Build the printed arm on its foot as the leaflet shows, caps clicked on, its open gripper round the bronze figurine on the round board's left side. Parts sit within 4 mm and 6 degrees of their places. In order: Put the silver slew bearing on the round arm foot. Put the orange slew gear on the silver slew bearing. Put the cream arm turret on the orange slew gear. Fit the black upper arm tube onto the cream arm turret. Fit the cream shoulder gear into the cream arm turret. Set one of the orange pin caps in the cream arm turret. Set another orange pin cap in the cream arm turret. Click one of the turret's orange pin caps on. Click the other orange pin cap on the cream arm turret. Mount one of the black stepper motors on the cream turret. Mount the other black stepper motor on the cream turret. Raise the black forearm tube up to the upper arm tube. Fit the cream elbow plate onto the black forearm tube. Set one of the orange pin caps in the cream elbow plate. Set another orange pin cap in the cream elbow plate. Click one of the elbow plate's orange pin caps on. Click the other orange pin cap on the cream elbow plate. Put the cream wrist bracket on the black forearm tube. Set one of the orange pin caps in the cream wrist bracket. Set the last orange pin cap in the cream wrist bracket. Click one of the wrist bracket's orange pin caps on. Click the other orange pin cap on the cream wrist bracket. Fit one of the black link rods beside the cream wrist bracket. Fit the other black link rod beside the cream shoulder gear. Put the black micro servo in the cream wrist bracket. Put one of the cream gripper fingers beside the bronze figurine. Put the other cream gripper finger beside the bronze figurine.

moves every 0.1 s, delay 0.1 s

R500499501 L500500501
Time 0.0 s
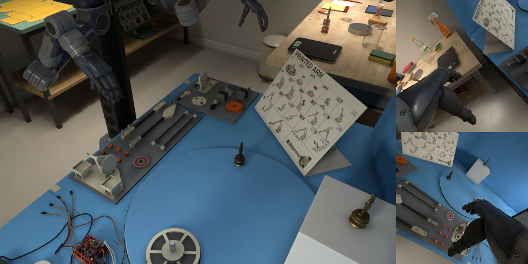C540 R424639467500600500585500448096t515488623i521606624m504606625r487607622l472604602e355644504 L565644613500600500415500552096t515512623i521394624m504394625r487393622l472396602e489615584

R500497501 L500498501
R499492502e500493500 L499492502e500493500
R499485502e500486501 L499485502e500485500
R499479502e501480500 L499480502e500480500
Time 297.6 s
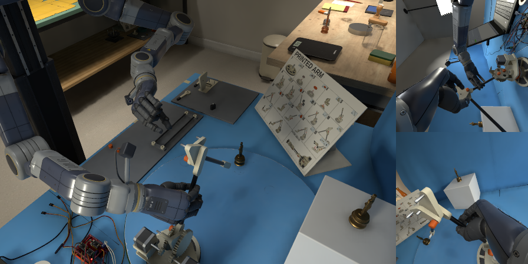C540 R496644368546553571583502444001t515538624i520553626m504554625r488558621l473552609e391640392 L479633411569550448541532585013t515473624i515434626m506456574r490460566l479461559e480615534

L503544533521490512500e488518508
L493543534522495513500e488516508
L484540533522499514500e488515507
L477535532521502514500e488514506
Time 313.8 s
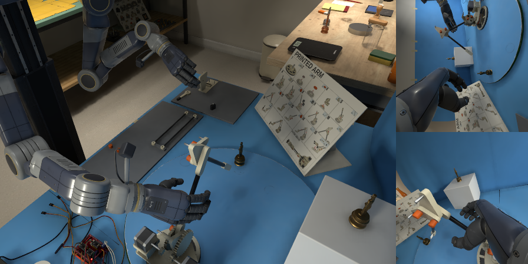C540 R495644368546552571583503444058t515510624i521583625m504583625r487584621l472586609e391640392 L498641488573569505482512598019t515470624i524436625m506436625r490459566l478461559e399654516

L506507545494488512500
L507507545494488512500
L507507545494488512500
L507507545495488513500
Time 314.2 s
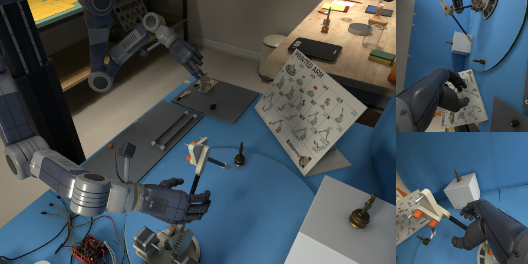C540 R495644368546552571583503444058t515510624i521583625m504583625r487584621l472586609e391640392 L500645508557581509462516591020t515471625i524436625m506436625r490459566l478461559e408655518

L507507545495488513500
L507507545494488512500
L506508545494488512500e521498524
L506508545494488512500
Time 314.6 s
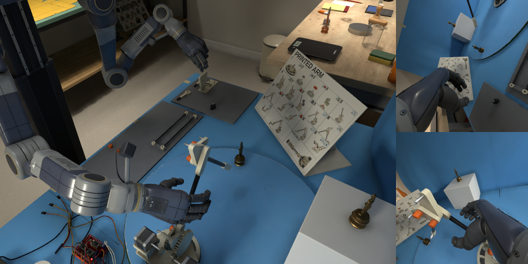C540 R496644368546552571583503444058t515510624i521583625m504583625r487584621l472586609e391640392 L503648528539592510443515581020t515471625i524436625m506436625r490459566l478461559e418655528

L507508546494488512500
L507507545495488512500
L507507545495488512500
L507507545494488512500
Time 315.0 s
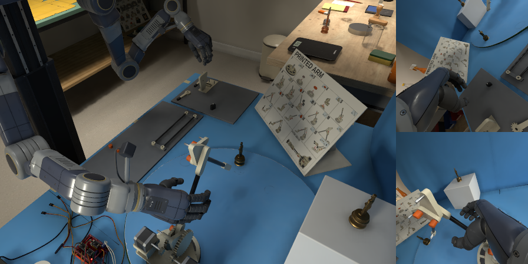C540 R496644368546552571583503444058t515510624i521583625m504583625r487584621l472586609e391640392 L506652548519598507427509568020t515471625i524436625m506436625r490459566l478461559e427652539

L506507543495489511500
L505506537496491510500
L503505530496492508500
L502503520498494505500
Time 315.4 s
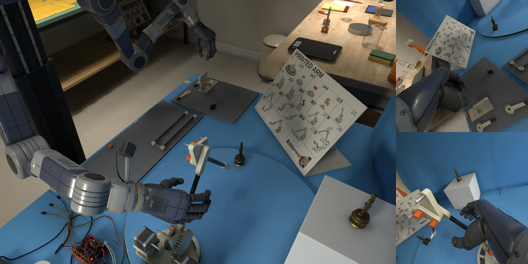C540 R496644368546552571583503444058t515510624i521583625m504583625r487584621l472586609e391640392 L508656564503600501417502556020t515471625i524436625m506436625r490459566l478461559e434648548

L501501512499497503500
L500500505500499501500
hold
hold
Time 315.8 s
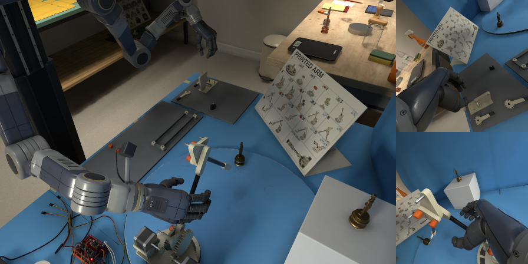C540 R496644368546552571583503444058t515510624i521583625m504583625r487584621l472586609e391640392 L508656568500600500416500554020t515471625i524436625m506436625r490459566l478461559e436647550

hold
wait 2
R498500499 L499499498
hold
hold
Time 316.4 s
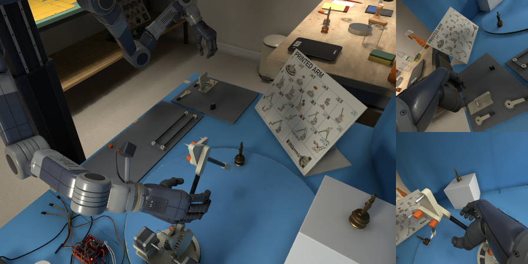C540 R495644368546552571583503444058t515510624i521583625m504583625r487584621l472586609e391640392 L509656567500600500416500554020t515471625i524436625m506436625r490459566l478461559e436647550

hold
R496497503
R494493507501500499500
R495488510503500498500
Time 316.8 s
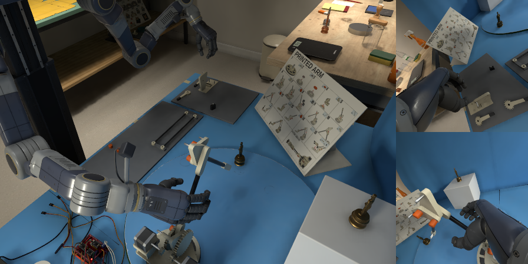C540 R495643369546552572583503444058t515510624i521583625m504583625r487584621l472586609e390641393 L509656567500600500416500554020t515471625i524436625m506436625r490459566l478461559e436647550

R497482511504501497500
R501478511504501497500
R505477511505501497500
R505479508504501497500 L499500500
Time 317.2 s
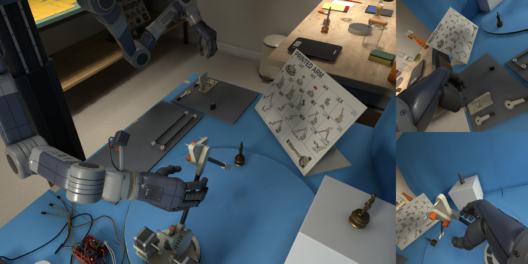C540 R495634375550545574582503443058t515510624i521583625m504583625r487584621l472586609e390641394 L508656567500600500416500554020t515471625i524436625m506436625r490459566l478461559e436647550

R503485505503501497500
R501492503
hold
hold
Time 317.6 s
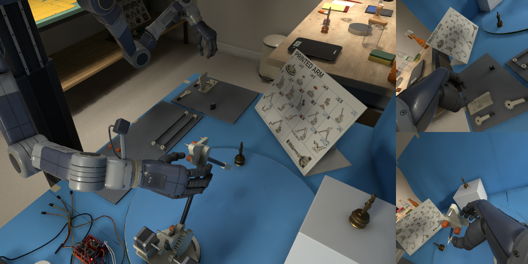C540 R497630376552542575582502442058t515510624i521583625m504583625r487584621l472586609e391641395 L509656567500600500416500554020t515471625i524436625m506436625r490459566l478461559e435647550

Rt500505500i500496500m500496500r500496500l500496500
Rt500513500i500488500m500488500r500488500l500488500
Ri500488500r500488500l500488500
Rt500505500i500498500m500499500r500495500l500495500
Rt501518497i500494499m500499499r500498500l500499500
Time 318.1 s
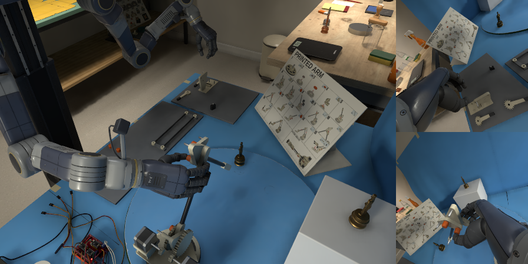C540 R497630376552542575582502442043t515517624i521575626m504575625r487574622l472575609e391641395 L509656567500600500416500554020t515471625i524436625m506436625r490459566l478461559e435647550

Rt503534490i499486497m500495498r500497499
Rt504542484i499478494m500489497r501494499
Rt504539485m500488497r501493499
Rt504540484i499473493m501484496l500496500
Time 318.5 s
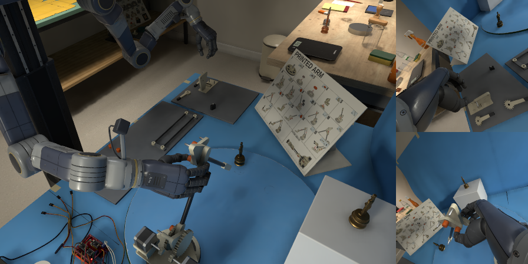C540 R497630376552542575582502443039t516522624i521576625m504576625r487576622l472575609e391641395 L509656567500600500416500554020t515471625i524436625m506436625r490459566l478461559e435647550

hold
Rt504539484i499474493
Rt503536487i500478494m500487497
Rt502531490i500481496m500489497r500494499
Rt502527492i500484497m500490498r500495499
Rt501524494i499486497m500491498
Rt501521495i499487497m500492498r501496499
Rt501519495
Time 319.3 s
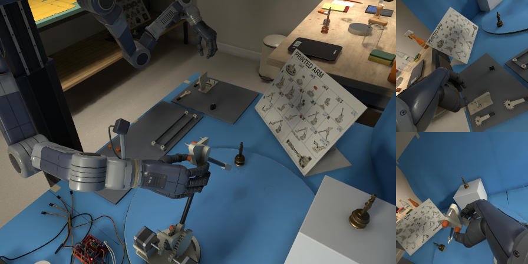C540 R497630376552542575582502443040t515520624i521575625m504575625r487575622l472571609e391641395 L509656567500600500416500554020t515471625i524436625m506436625r490459566l478461559e435647550

Rt501519495i500489498m500493498r501497499
Rt501525493i500486497m500492498
Rt501522495i500488498m500493499
Rt500508499i500496500m500498500r500499500
Rt500499500i500501500m500501500r500501500l500501500
Rt500498500i500502500m500502500r500502500l500503500
Rt500497500i499503500m500503500r500503500l500504500
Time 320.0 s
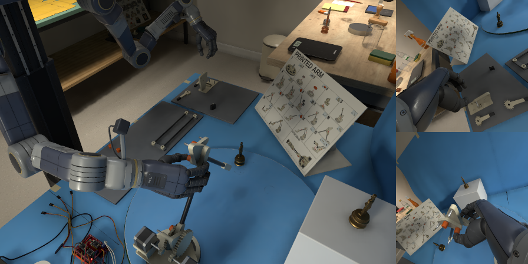C540 R497630376552542575582502443042t515518624i521576626m504576626r488576621l472572609e391641395 L509656567500600500416500554020t515471625i524436625m506436625r490459566l478461559e435647550

Rt500496500i499504500m500504500r500504500l500505500
Rt500491500i500508500m500508500r500507500l500512500
Rt500493500i500506500m500506500l500511500
Rm500503500
